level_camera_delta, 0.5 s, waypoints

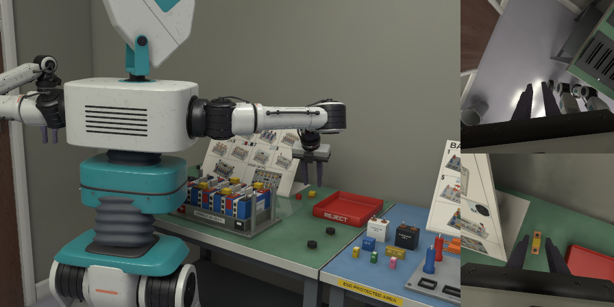R 320 523 1705, 17 91 37, 91 0 -40, 40. L -618 371 1637, 0 100 0, 100 0 8, 22. Base. Camera 1399, 1 24 97, 100 -3 0

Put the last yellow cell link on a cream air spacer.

R500535500500501501500 L500500500500500500500 B500500500
